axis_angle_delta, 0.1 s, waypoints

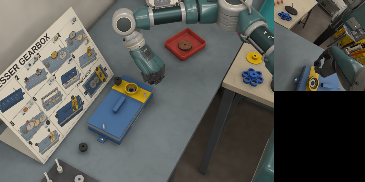R 505 -196 121, 0 1 -100, -98 18 0, 12, tips 15 28 124, 16 64 125, 7 45 63, -10 43 56, -22 41 51. Base. Camera 171 486 1043, 30 -53 -79, -87 -50 0

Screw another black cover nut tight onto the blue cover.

position: 0.7 2.5 -0.3; rotation: -0.01 0.01 1.00 27.0; gripper: 0.0; thumb: 0.2 1.5 -0.4; index: 0.2 -1.5 -0.5; middle: 0.0 -0.1 0.1; ring: 0.0 0.0 0.0; little: 0.1 -0.1 0.1
base: 0.0 0.0 0.0
